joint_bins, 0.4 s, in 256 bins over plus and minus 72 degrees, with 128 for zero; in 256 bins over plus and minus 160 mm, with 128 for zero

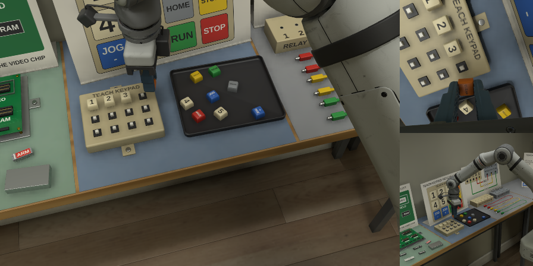R joints -19 45 84 0 51 -49, 647 198 69, 0 -1 -100, 93 -37 0, 19. Torso joints 433. Camera 89 281 685, 55 -17 -82, -33 -94 -2

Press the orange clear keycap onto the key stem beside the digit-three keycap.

126 130 125 129 129 107 0 128
